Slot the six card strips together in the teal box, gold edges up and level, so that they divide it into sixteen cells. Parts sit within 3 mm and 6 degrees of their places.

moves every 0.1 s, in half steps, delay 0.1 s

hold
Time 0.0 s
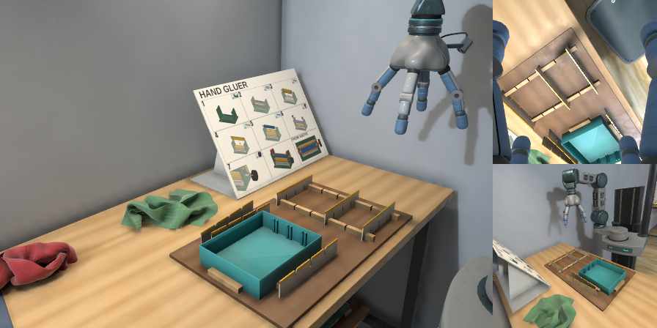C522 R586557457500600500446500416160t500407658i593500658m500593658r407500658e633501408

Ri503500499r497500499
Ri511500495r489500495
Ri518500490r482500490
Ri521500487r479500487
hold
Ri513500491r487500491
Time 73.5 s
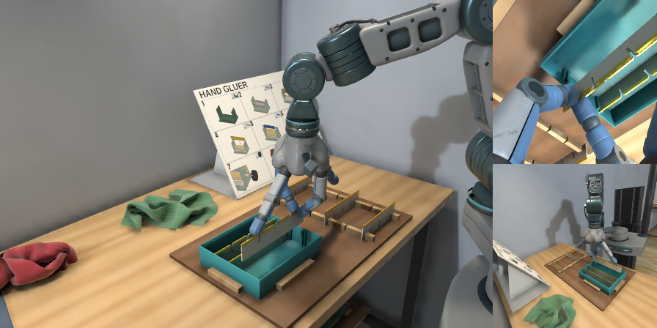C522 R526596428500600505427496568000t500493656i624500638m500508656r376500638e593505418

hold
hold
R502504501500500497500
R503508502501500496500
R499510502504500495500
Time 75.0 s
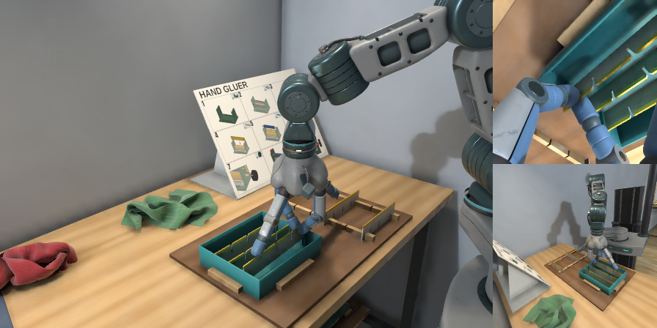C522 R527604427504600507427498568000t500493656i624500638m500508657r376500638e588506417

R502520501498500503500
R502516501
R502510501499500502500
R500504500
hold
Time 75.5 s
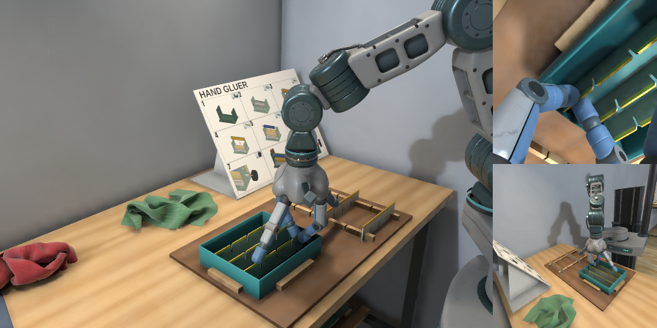C522 R527609428502600505427498568000t500493656i624500638m500508656r376500638e587507418

hold
R500502500t500487502m500507500
hold
Rt500487501
Rt500494502m500505501
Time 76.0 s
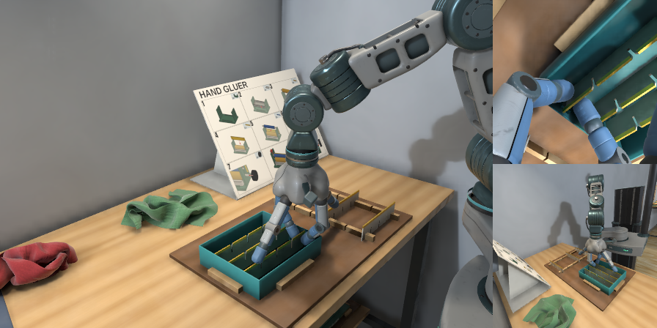C522 R527609428501600504427498568011t500483657i624500638m500513656r376500638e587507418

Rt500501501m500500501
Rt500506502m500498500
Rt500509501
Rt500510500
Rt500502499
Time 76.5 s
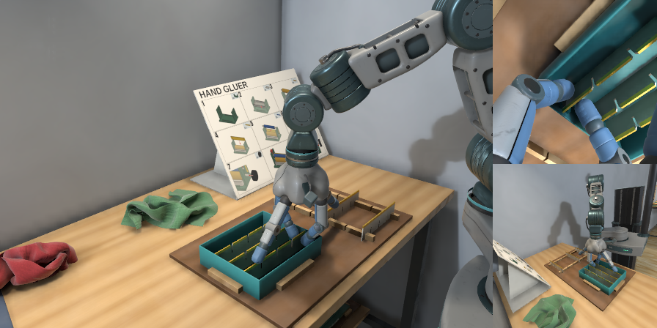C522 R527609428501600504427498568007t500487659i624500638m500513657r376500638e587507418

Rt500498499
Rt500495499
hold
hold
R500482500
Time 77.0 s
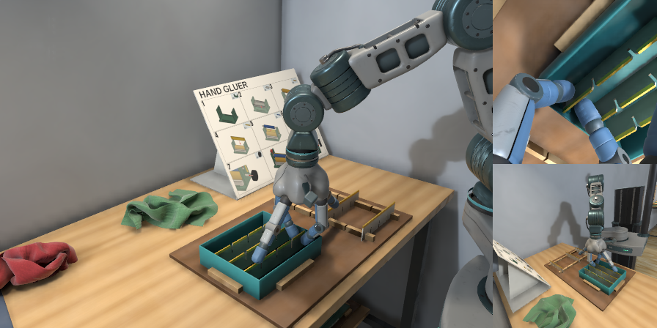C522 R527609428501600504427498568008t500486658i624500638m500513657r376500638e587507418

R502462501498500499500
R508450503
R517450508497500500500m500500501
R544462518
R570480531t500501500
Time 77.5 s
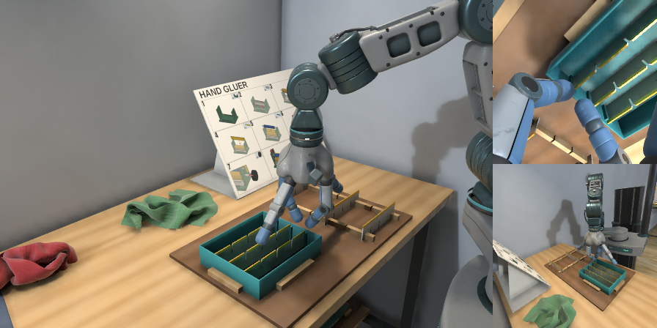C522 R529599429501600503427499568008t500486658i624500638m500513657r376500638e593505418

R588492537
R594498539497500500500
R596500538
R595500540
R589504538498500499500
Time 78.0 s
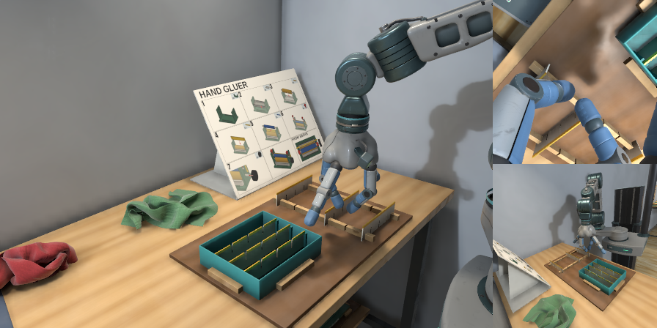C522 R553597439500600501427499568008t500487658i624500638m500513657r376500638e613502417

R582508535
R559514525498500499500
R536518515
R515514507
hold
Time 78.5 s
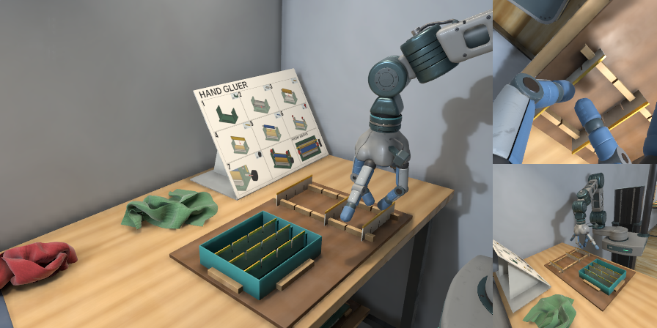C522 R569601445500600500427500568008t500487658i624500638m500513657r376500638e624501414

hold
hold
hold
R500510500
R502520501
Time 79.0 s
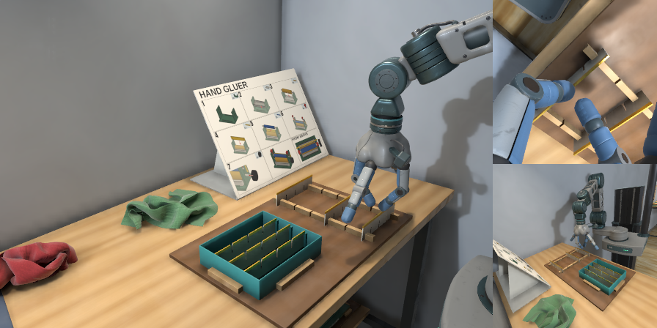C522 R570601445501600500427500568007t500487657i624500638m500513657r376500638e624501414

R502530501499500502500
R502536501
R502532501
R500522500
R500510500
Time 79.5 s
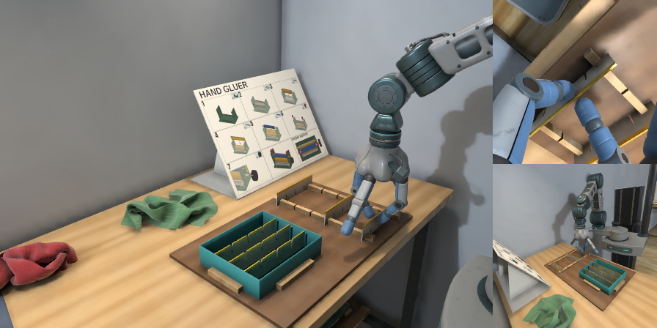C522 R570609446500600500427500568007t500487657i624500638m500513657r376500638e621502416

hold
hold
Rt500507498m500492497
hold
hold
Rt500504499m500494498
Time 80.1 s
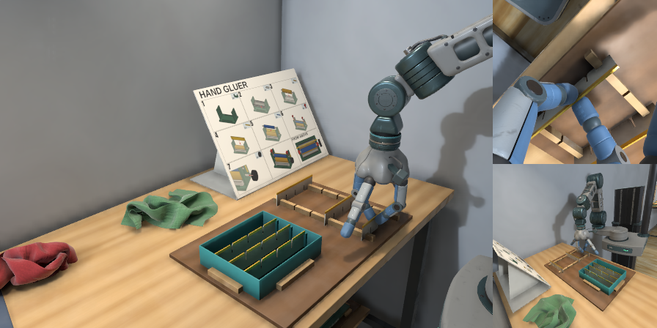C522 R570610446500600500427500568000t500491656i624500638m500509656r376500638e620502416

Rt500506498m500491496
Rt500509497m500488494
Rt500510495m500486492
Rt500511494m500485491
Rt500512492
hold
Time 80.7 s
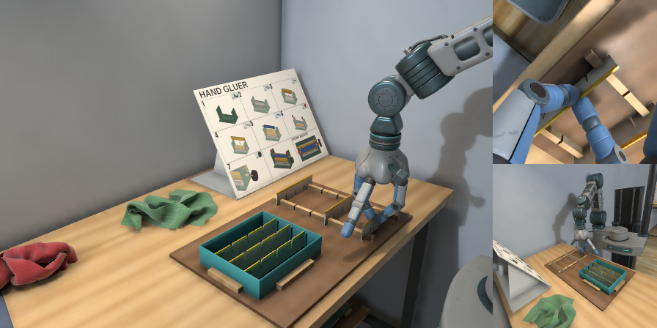C522 R570610446500600500427500568000t500493657i624500638m500509657r376500638e620502416

hold
R500482500
R500460500497500500500
R498440499
R494434498499494502500
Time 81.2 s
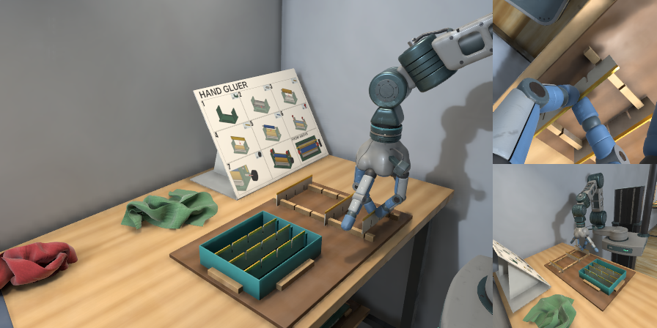C522 R570604446500600499427501568000t500493656i624500638m500509657r376500638e622501415

R474446488499482502500
R450466477500468500500
R424484467500450500500
R412494460500436500500
R407500457500424500500
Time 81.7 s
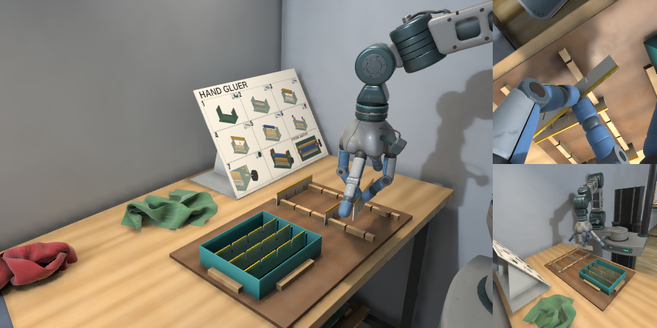C522 R558594440499600498410500544000t500493656i624500638m500509657r376500638e622501415

R404502457502416501500
R404500457500414503500e426512511
R406500456500414503500e426514509
R407500457500418503500e421514505
R407500457500424503500e419514501
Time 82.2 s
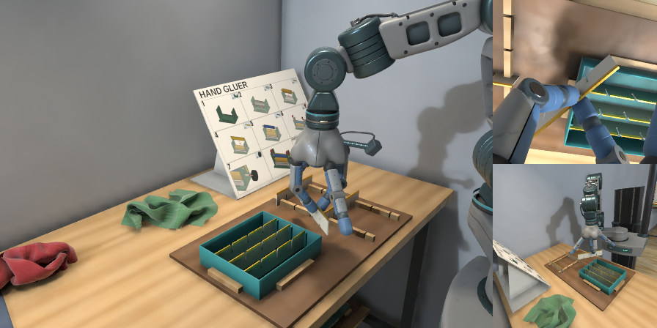C522 R530594428500600498407499462000t500493656i624500638m500509657r376500638e597504418

R409504458500434503500e421518498
R418506463500446503500
R441512472499466502500
R463514482499482502500
R483510492
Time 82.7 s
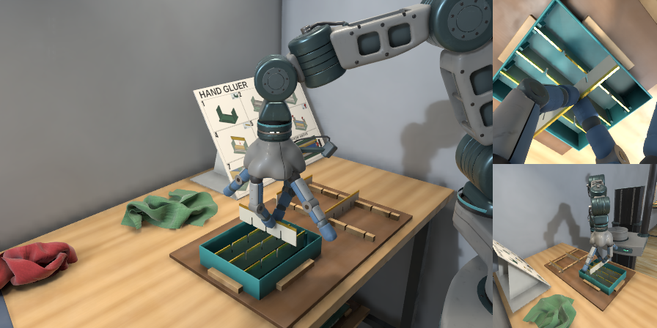C522 R512596419500600498430498428000t500493656i624500638m500509657r376500638e582507418

hold
hold
hold
R500504497500500503500
R500510497
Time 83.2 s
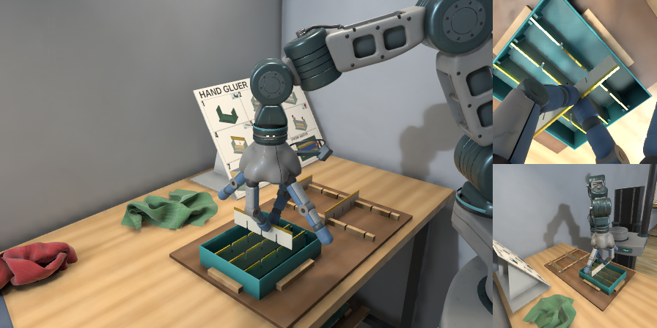C522 R511597419499600498431498427000t500493656i624500638m500509657r376500638e580508418

R500516497
R500520500
R500522500
R500524500
R500526500
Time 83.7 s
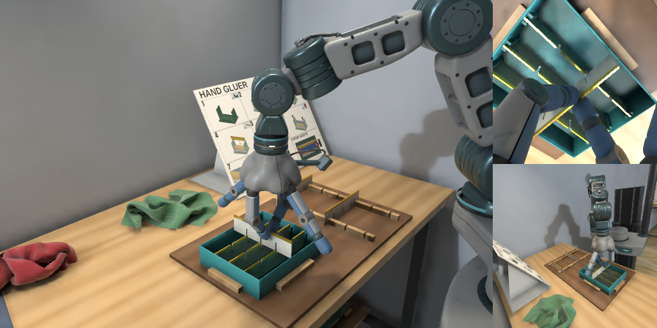C522 R511601418498600498431497427000t500493656i624500638m500509657r376500638e579509417

R500528500
R500528500
R500526500
R500522500
R500516500
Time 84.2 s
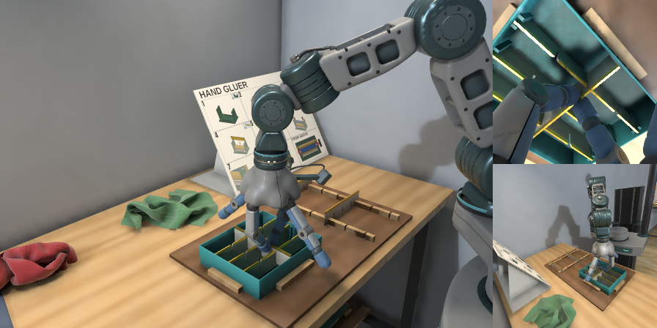C522 R511608418498600498431497427000t500493656i624500638m500508657r376500638e577510417

R500510500
Rt500501500m500496498
Rt500501499m500494496
Rt500502499m500491494
Rt500504498m500488493
Rt500492501m500503499
Rt500488501m500507500
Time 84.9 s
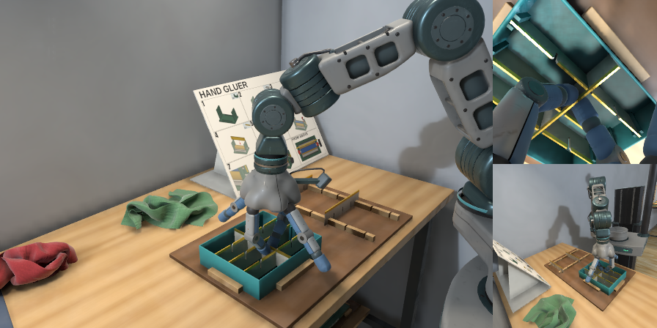C522 R511609418498600498432497427000t500492657i624500638m500508655r376500638e576511417

Rt500489500
Rt500495501m500508502
Rt500503500m500503502
Rt500505501m500500502
Rt500505500m500498501
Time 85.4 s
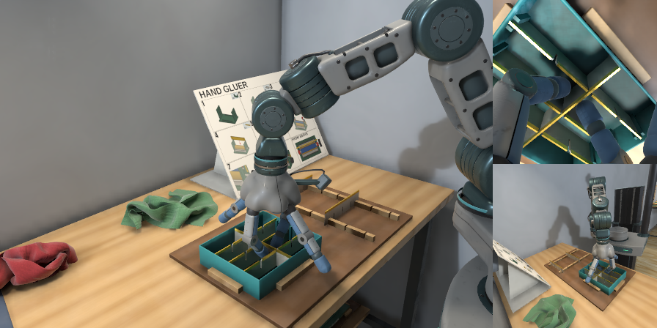C522 R511610418498600498431497427015t500481658i624500638m500516656r376500638e576511417

hold
hold
hold
R500480500
R500458503501500498500
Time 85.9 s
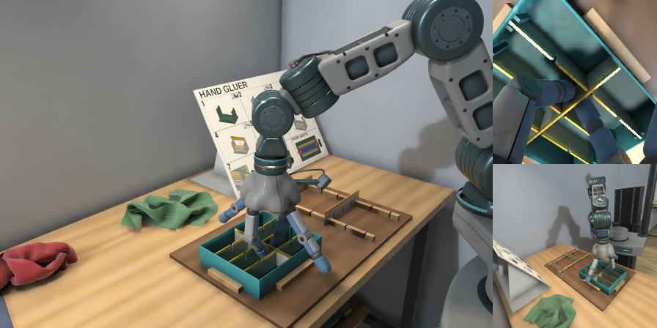C522 R511610418498600498431497427009t500486658i624500638m500514657r376500638e576511417

R507446508502508497500
R515446517502518497500
R536460538501538498500
R559480561500556500500
R570494573500572500500
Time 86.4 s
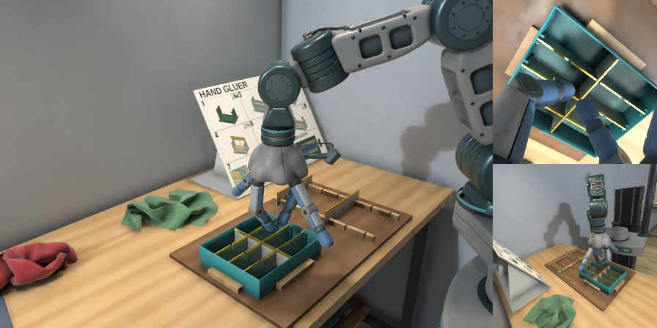C522 R517598424499600500418499442009t500486658i624500638m500514657r376500638e582507418

R573498576498584499500
R573500573498590499500
R573500573498590499500
R571500575501588498500e550504510
R573500576501586498500e546502510
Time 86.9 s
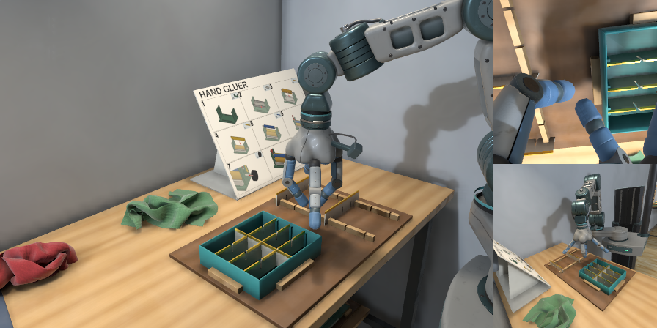C522 R536597444499600499401499517009t500486658i624500638m500514657r376500638e598504422

R573504573498576499500e539500512
R563508569498562499500
R550514550501540498500
R531518529504522498500
R513514513
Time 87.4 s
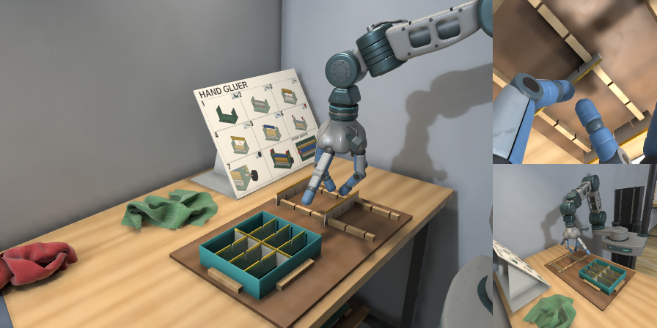C522 R552599460499600499426500567009t500486658i624500638m500514657r376500638e607505425

hold
hold
R498500499
hold
hold
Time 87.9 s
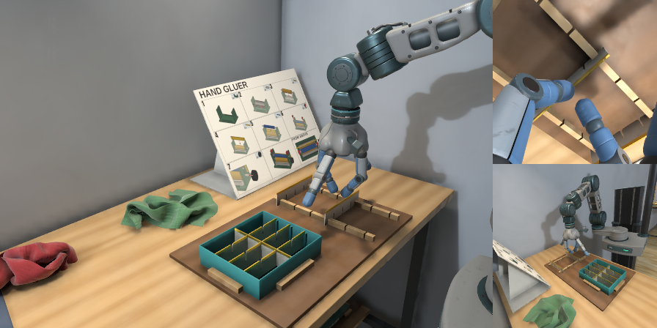C522 R553601461500600500427500568009t500486658i624500638m500514657r376500638e607505425

R500510500
R500520500
R502530501
R502536501497502500500
R500532500
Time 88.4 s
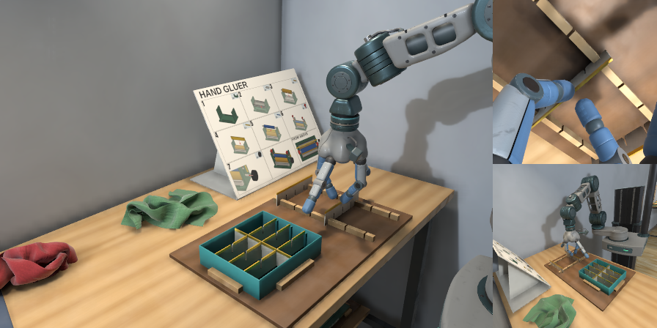C522 R553606461500600500427500568009t500486658i624500638m500514657r376500638e606506426

R500522500500500500500
R501510498
R501504498
hold
hold
hold
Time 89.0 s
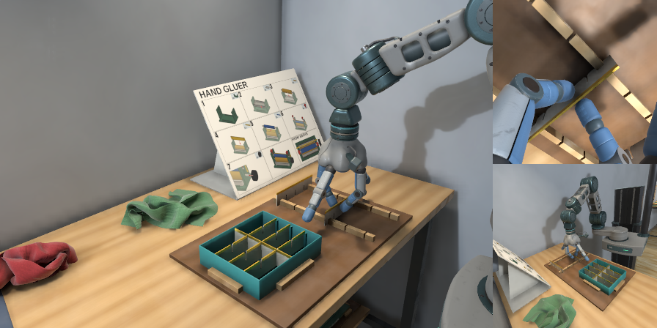C522 R553610461500600500427500568009t500486658i624500638m500514657r376500638e604507428

Rt500507498m500491497
hold
hold
Rt500504499m500495499
Rt500507498m500492497
Rt500509496m500489495
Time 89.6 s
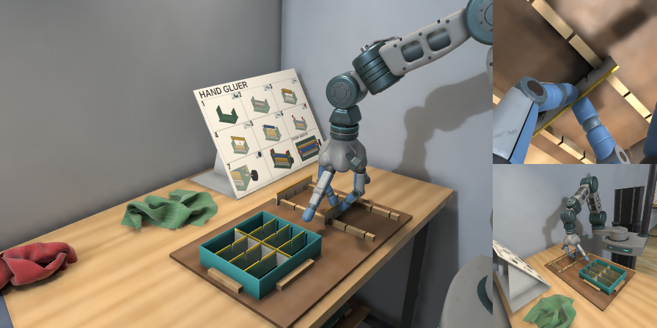C522 R553610461500600500427500568000t500491657i624500638m500509656r376500638e604507427

Rt500511495m500487493
Rt500511493m500485491
Rt500512492
hold
hold
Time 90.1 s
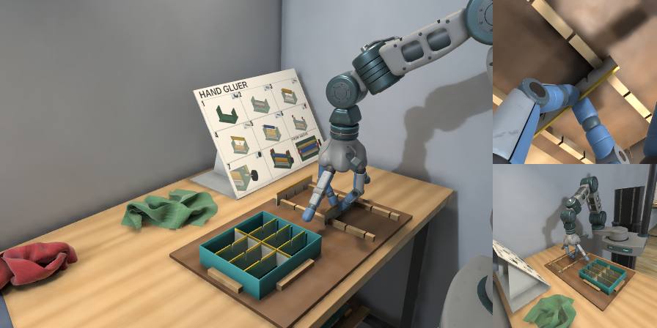C522 R553610461500600500427500568000t500493656i624500638m500508657r376500638e604507427

hold
R500480500
R500458500
R498438499500496500500
R494432495500490500500
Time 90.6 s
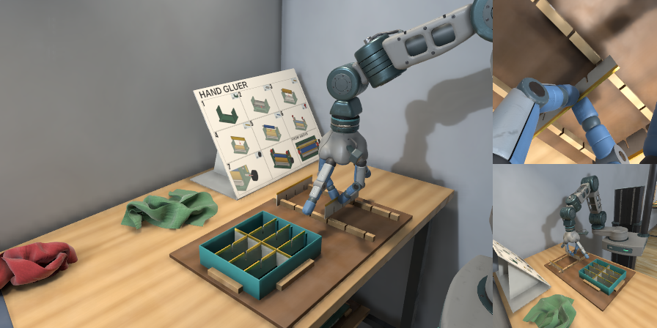C522 R553604461500600500427500568000t500493656i624500638m500508657r376500638e606506426

R477446477500472500500
R457468457500452500500
R442486444500432497500
R439494438500418497500
R441500439500412500500
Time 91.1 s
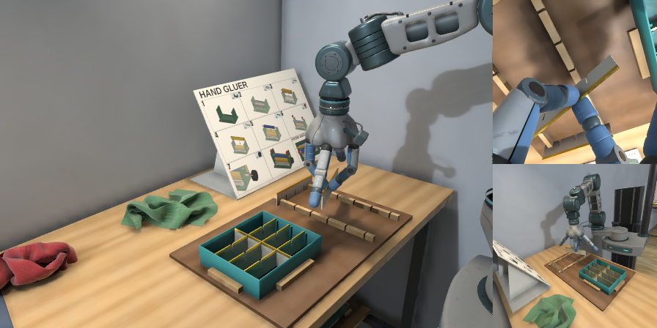C522 R544594452501600500406501533000t500493656i624500638m500508657r376500638e605504423

R442500441499410502500
R442500441499410502500
R439502438500412500500
R437504437500418500500
R439506438500426500500e452516491
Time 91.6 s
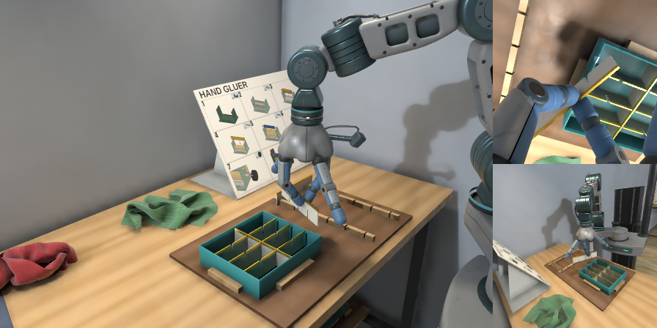C522 R528594436500600500412500453000t500493656i624500638m500508657r376500638e595504421

R451512452500450500500
R470514470499474502500
R485510486499490502500
R496504495
hold
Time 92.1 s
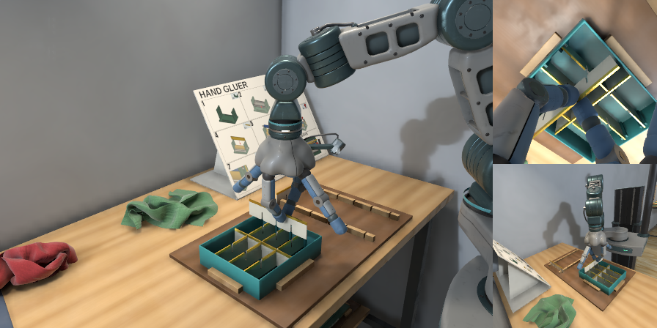C522 R519597427501600500431500427000t500493656i624500638m500508657r376500638e586507419

R500500500500500500500
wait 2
R500506500
R500512500499500502500
R500516500
R502520501
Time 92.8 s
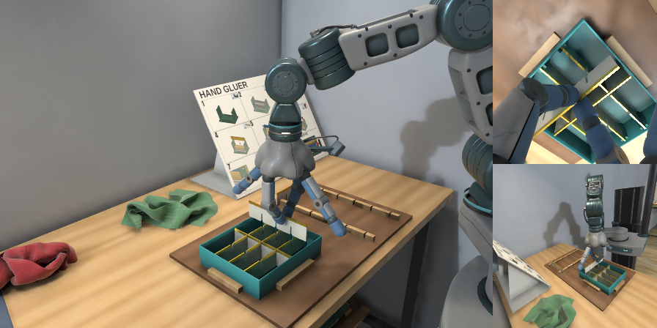C522 R519598427500600500431500427000t500493656i624500638m500508657r376500638e586507419

R500524500
R500524500
R500526500
R502528501
R499528502
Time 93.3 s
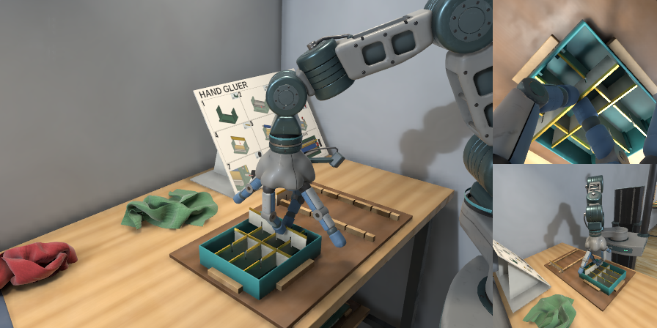C522 R519604426500600499431499427000t500493656i624500638m500508657r376500638e584508419

R500526500
R500522500
R500518500
R500512500
Rt500501500m500496498
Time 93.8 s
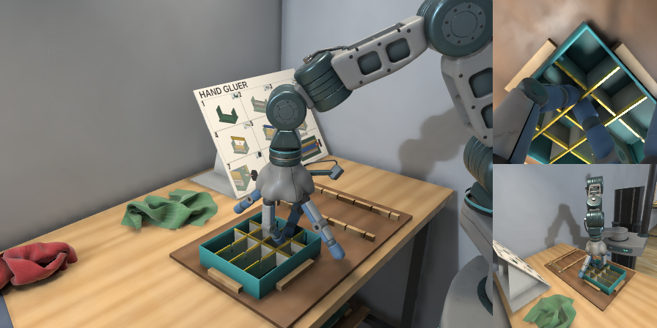C522 R519609427500600499431499427000t500493656i624500638m500508656r376500638e582510420

Rm500494496
Rt500502499m500491494
Rt500504498m500489493
Rt500493500m500504499
Rt500488500m500507500
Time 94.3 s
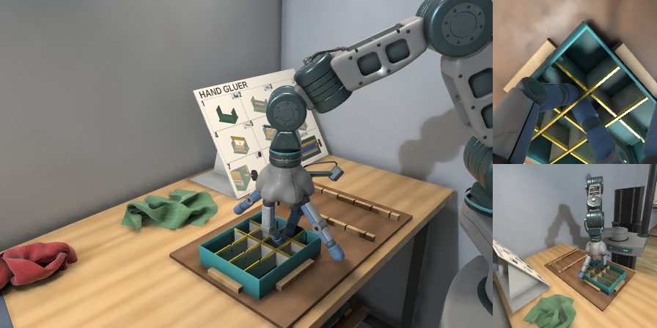C522 R519610427499600499431499427000t500491657i624500638m500508655r376500638e582510420

hold
Rt500494501m500507502
Rt500503501m500502502
Rt500505501m500500502
Rt500505500
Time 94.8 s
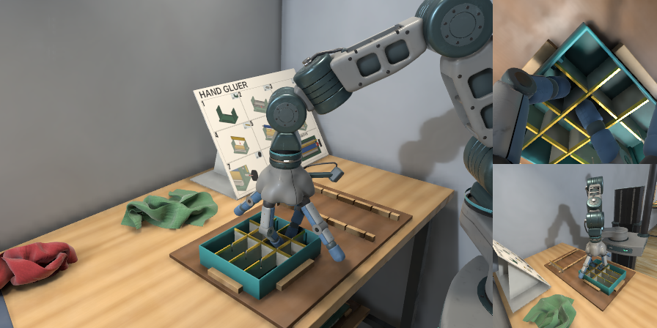C522 R519610427500600499431499427015t500481658i624500638m500515656r376500638e581510420

hold
hold
Rt500501500
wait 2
R500480500
R499460502
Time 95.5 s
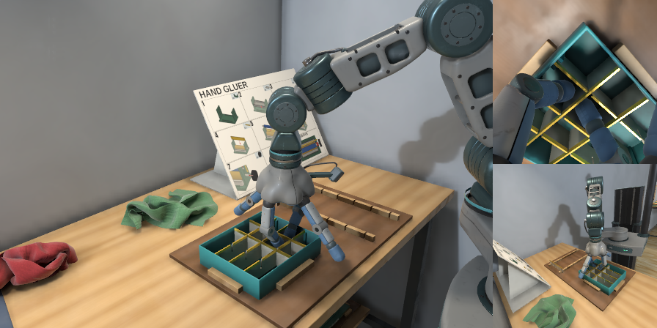C522 R519610427500600499431499427009t500486658i624500638m500514657r376500638e581510420

R500446510500506500500
R503444522501518498500
R508458552501538498500
R512478580500558500500
R515494599500574500500
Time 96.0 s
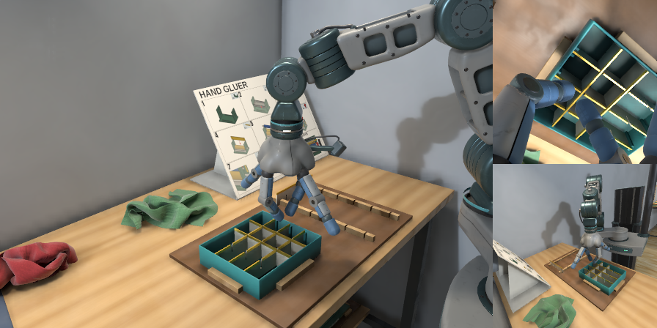C522 R520597437500600500415500448009t500486658i624500638m500514657r376500638e586507422

R517498603500584500500
R515500599500588500500
R515500599500588500500e495518539
R515502599501588498500
R516502601501586498500
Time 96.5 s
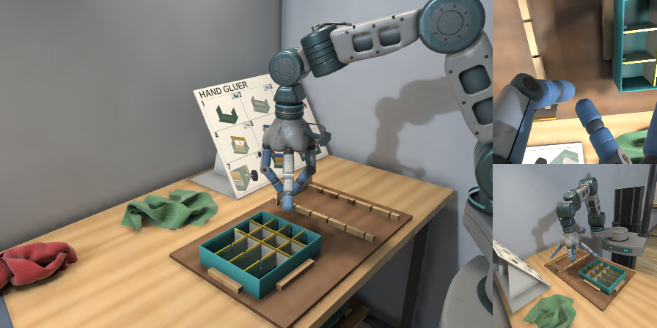C522 R524597461500600499401500516009t500486658i624500638m500514657r376500638e586510430

R515504599502576501500
R512508593502562501500
R511514568502542501500
R504520541501522498500
R502514517
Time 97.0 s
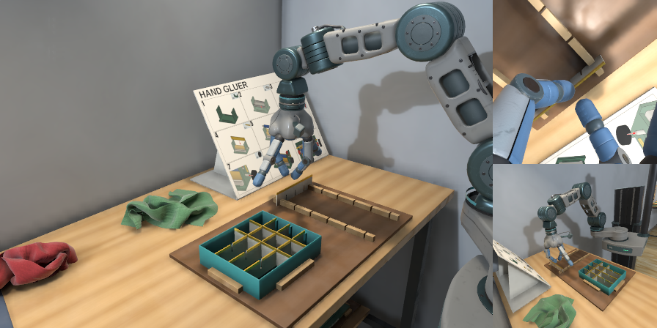C522 R527600483500600499426501567009t500486658i624500638m500514657r376500638e582515440

R501504506
R500500500502500501500
hold
hold
R503510500
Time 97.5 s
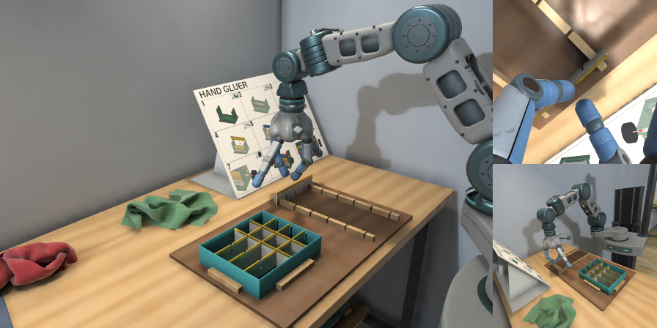C522 R527601485500600500427500568009t500486658i624500638m500514657r376500638e581516442

R504520501
R503530500
R501536498
R501532498
R502522501502502501500
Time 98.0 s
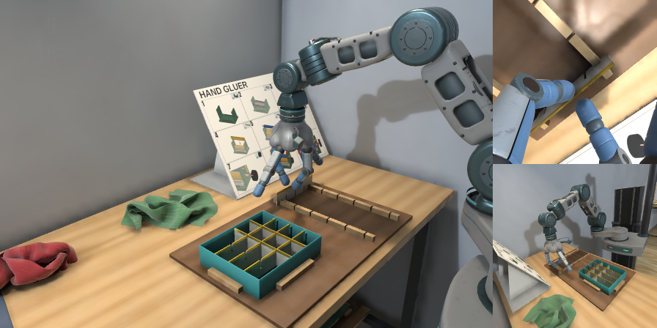C522 R528608485500600500427500568009t500486658i624500638m500514657r376500638e581517443

R502512501
hold
hold
R500498500
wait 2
Rt500507498m500491497
hold
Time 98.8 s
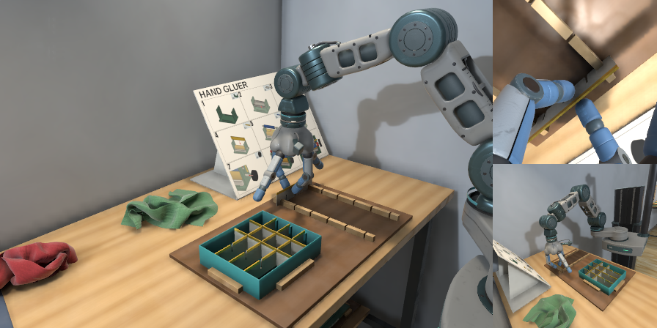C522 R528610485500600500427500569009t500486658i624500638m500514657r376500638e581517443

hold
Rt500504499m500495499
Rt500506498m500492497
Rt500509497m500490496
Rt500510495m500488494
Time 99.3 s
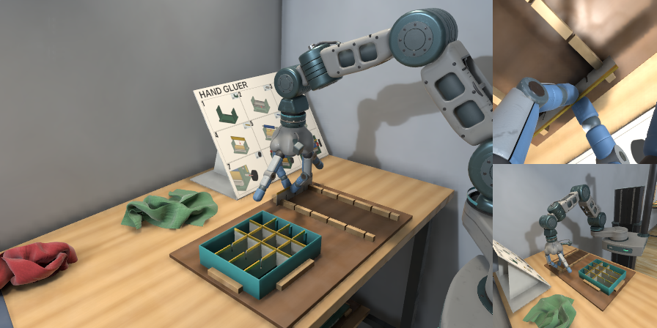C522 R528610485500600500427500569000t500492657i624500638m500509657r376500638e581517443

Rt500511493m500486492
Rt500512491
hold
hold
hold
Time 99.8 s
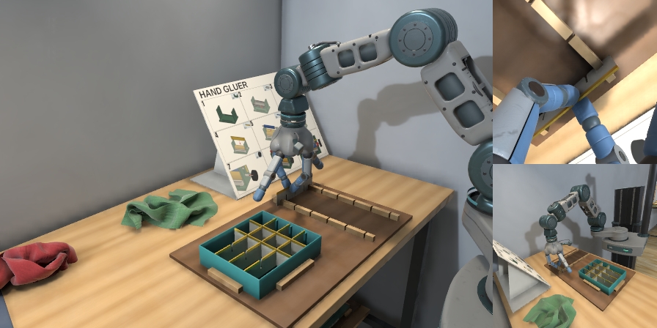C522 R528610485500600500427500569000t500493656i624500638m500508657r376500638e581517443

R500480500497500500500
R500458500
R500440497499498502500
R497432490499494502500e516488489
R490444470497484500500
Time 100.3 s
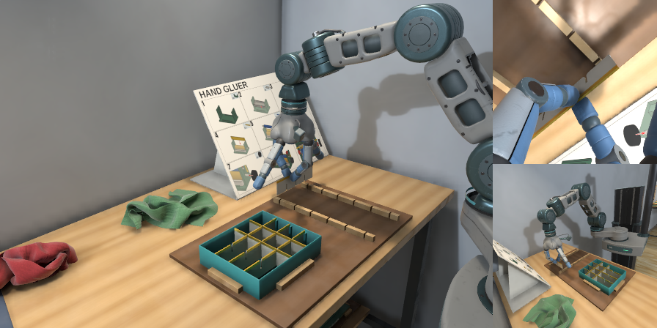C522 R528600484499600499426500568000t500493656i624500638m500508657r376500638e582515442

R481466445497472500500
R472486418500458500500
R468494403500446500500
R466498399500438500500
R466500399499432502500
